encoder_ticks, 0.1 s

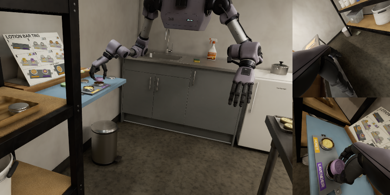R joints -20 20 118 -8 -70 47, 368 -405 61, 0 0 -100, 82 -57 0, 47, tips 14 14 124, 23 77 125, 5 76 125, -12 42 56, -28 40 52. L joints -3 39 113 31 -69 15, 473 425 138, 0 0 -100, -100 0 0, 96, tips 15 12 123, 26 -105 124, 5 -106 125, -16 -106 122, -40 -102 103. Torso joints 694. Base. Camera 1428 492 424, -84 -43 -33, -48 88 7
1824,2277,3387,1962,1249,2584,47,14,14,124,23,77,125,5,76,125,-12,42,56,-28,40,52,2013,2488,3336,2398,1262,2222,96,15,12,123,26,-105,124,5,-106,125,-16,-106,122,-40,-102,103,694,0,0,2048

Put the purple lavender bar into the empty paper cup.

1826,2275,3382,1962,1253,2583,32,15,27,122,22,69,124,5,70,124,-12,42,56,-27,40,51,2013,2488,3336,2398,1262,2222,96,15,12,123,26,-105,124,5,-106,125,-16,-106,122,-40,-102,103,693,0,0,2048
